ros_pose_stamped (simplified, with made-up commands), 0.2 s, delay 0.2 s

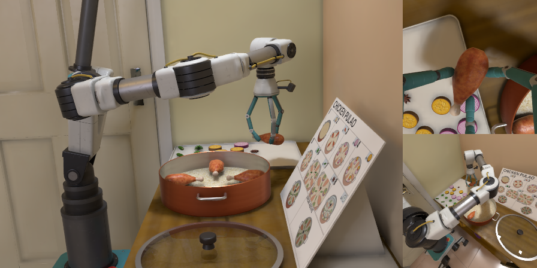R 664 -29 110, 0 0 -100, -72 -69 -1, 51, tips 0 -33 200, 27 16 199, -26 16 199. Base. Camera 563 -1601 549, -7 96 -25, 100 6 -7
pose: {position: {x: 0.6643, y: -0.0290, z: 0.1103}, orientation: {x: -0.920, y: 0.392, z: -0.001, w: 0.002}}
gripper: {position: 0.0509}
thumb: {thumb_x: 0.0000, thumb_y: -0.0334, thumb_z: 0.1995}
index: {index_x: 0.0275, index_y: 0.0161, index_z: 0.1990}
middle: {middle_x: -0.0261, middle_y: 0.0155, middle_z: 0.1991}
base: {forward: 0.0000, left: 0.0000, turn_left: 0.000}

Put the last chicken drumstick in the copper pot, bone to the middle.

pose: {position: {x: 0.6063, y: -0.1247, z: 0.1296}, orientation: {x: -0.840, y: 0.543, z: -0.001, w: -0.002}}
gripper: {position: 0.0361}
thumb: {thumb_x: 0.0000, thumb_y: -0.0260, thumb_z: 0.1982}
index: {index_x: 0.0225, index_y: 0.0100, index_z: 0.1980}
middle: {middle_x: -0.0211, middle_y: 0.0095, middle_z: 0.1981}
